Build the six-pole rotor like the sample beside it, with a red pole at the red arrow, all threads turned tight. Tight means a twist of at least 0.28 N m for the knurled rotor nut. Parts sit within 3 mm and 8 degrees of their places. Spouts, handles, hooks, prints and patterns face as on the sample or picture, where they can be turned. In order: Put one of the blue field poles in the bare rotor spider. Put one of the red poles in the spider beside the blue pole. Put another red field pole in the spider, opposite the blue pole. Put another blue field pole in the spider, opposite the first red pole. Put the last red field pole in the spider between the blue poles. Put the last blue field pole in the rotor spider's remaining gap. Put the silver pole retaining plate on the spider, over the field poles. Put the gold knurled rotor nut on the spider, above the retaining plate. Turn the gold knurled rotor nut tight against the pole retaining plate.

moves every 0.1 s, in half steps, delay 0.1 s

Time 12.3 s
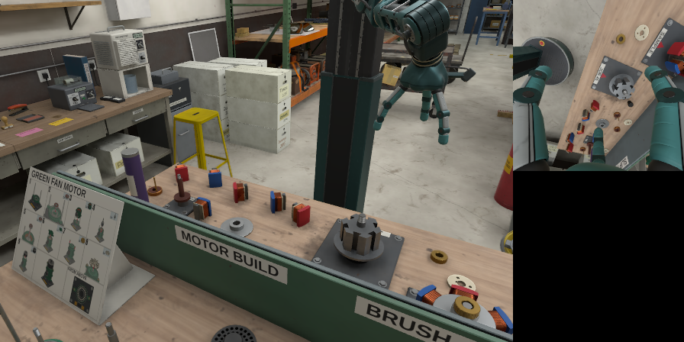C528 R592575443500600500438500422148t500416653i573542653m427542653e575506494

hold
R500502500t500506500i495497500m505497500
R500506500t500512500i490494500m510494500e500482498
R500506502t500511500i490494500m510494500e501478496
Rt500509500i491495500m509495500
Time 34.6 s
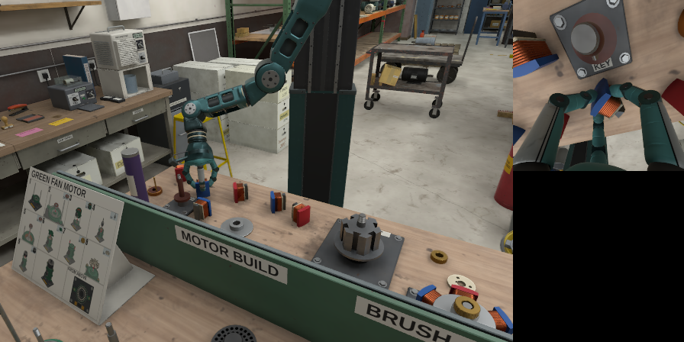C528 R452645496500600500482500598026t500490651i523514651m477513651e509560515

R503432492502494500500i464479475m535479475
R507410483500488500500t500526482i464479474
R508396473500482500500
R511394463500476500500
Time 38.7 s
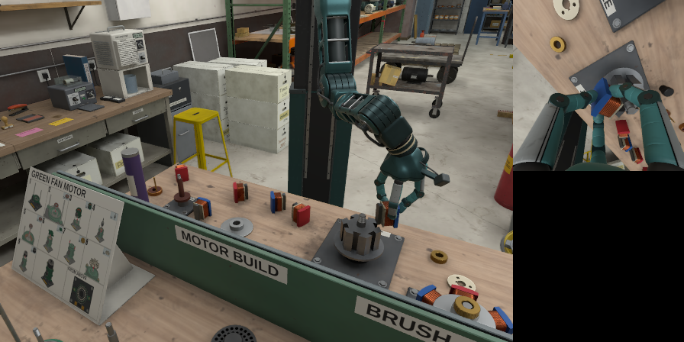C528 R579617419500600500400500501025t500490650i523513651m477513651e554565484

R500498500501500508500
R500498500499498508500t500524484i464478473
R502502502
R500506502500500502500
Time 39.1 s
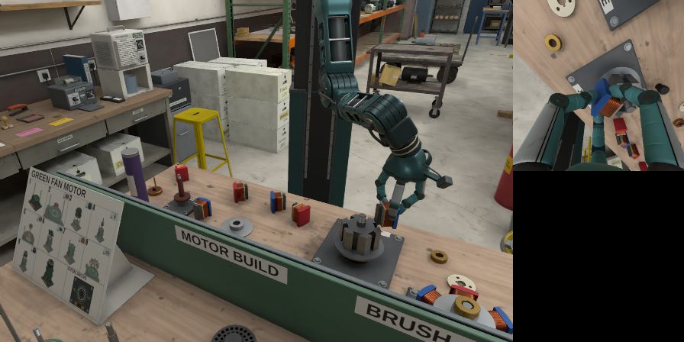C528 R579618418494600500400494500025t500490650i523513651m477513651e555564483

R500508502
R500508500
R500514500
R500520500
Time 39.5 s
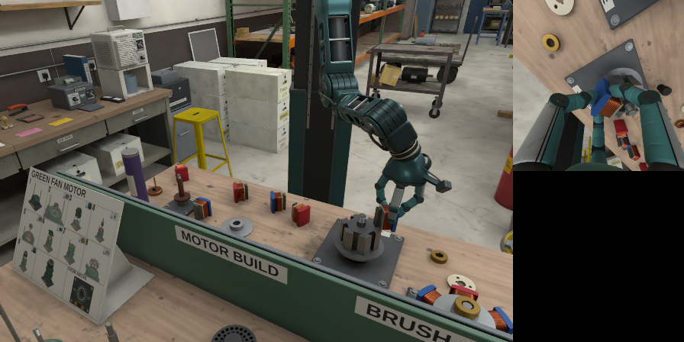C528 R579621418494600500400494500025t500490650i523513651m477513651e555564484

R500524500
R500524500
R500522500
R500520500
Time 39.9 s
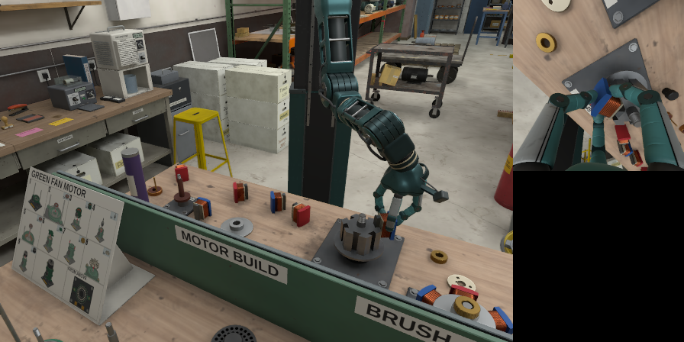C528 R579627419494600500400494500025t500490650i523513651m477513651e555564484

R500518500
R500514500
R500510500
R500510500t500518489i471482481m528483482
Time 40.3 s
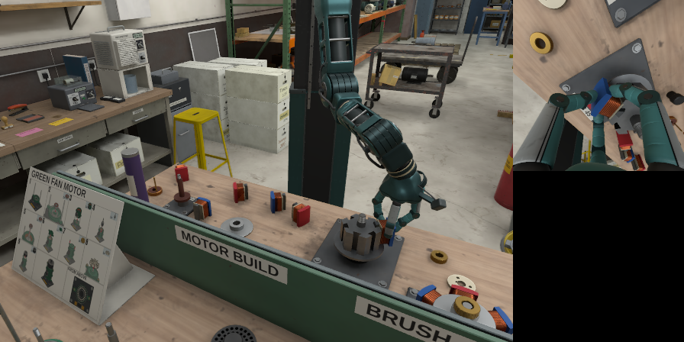C528 R579632419494600500400494500025t500490650i523513651m477513651e555564483

Rt500506497i489493496m511494496
Rt500499500i500500501m500500501
R500496500t500499500i501500500m499500500
R500496500t500499499i501501499m499501499
